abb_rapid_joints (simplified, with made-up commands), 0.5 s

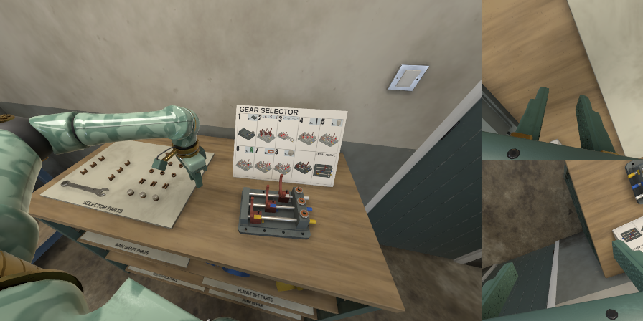R joints 142 31 -119 44 -128 156 122, 516 -368 480, 0 0 -100, 0 100 0, 110. L joints 94 65 -93 118 119 -104 57, 414 298 124, 1 0 -100, 49 87 0, 33. Torso joints 361. Base. Camera 137 30 525, 70 27 -66, 36 -93 0
T_ROB_R: MoveAbsJ [141.8,31.3,-119.3,43.5,-128.4,156.4,121.5], v10, fine, tool0;
T_ROB_R: g_MoveTo 110.0;
T_ROB_L: MoveAbsJ [93.6,64.5,-92.6,117.7,119.4,-104.3,56.9], v10, fine, tool0;
T_ROB_L: g_MoveTo 33.0;
Set_torso [360.5];
Set_base [0.0,0.0,0.0];

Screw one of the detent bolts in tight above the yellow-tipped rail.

T_ROB_L: MoveAbsJ [90.8,85.2,-90.6,118.1,119.1,-103.1,41.6], v300, fine, tool0;
